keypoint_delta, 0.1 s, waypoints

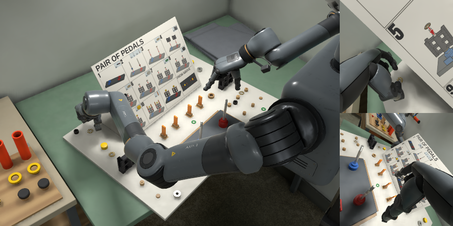R 183 870 1007, -12 99 5, -99 -11 -3, 69, tips 17 -13 122, 29 101 125, 6 44 75, -13 40 67. L -272 990 939, 0 100 0, 60 0 -80, 18, tips 18 -23 108, 26 -70 109, 6 -44 75, -13 -41 66. Base. Camera 1045, 0 71 71, 100 0 0

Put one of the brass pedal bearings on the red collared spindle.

R497500501504500500495499499t500500500i501504499m500500500r500500500 L497502500498499505503499498t500500500i500500500m500500500r500500501 B520500511
